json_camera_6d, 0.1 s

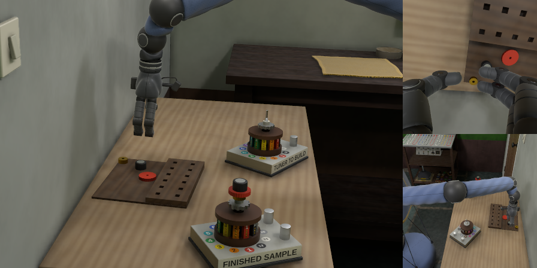R -152 -5 1861, -8 94 34, -8 33 -94, 29, tips 0 -26 159, 15 25 160, -15 25 160. Base. Camera 718, 4 -94 -33
{"arm": {"position": [-0.152, -0.005, 1.861], "rotation": [0.993, 0.108, -0.051, -0.085, 0.332, -0.939], "gripper": 0.029, "thumb": [0.000, -0.026, 0.159], "index": [0.015, 0.025, 0.160], "middle": [-0.015, 0.025, 0.160]}, "base": [0.000, 0.000, 0.000]}

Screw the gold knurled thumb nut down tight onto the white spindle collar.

{"arm": {"position": [-0.199, 0.020, 1.865], "rotation": [0.991, 0.131, -0.029, -0.072, 0.337, -0.939], "gripper": 0.029, "thumb": [0.000, -0.026, 0.159], "index": [0.015, 0.025, 0.160], "middle": [-0.015, 0.025, 0.160]}, "base": [0.000, 0.000, 0.000]}
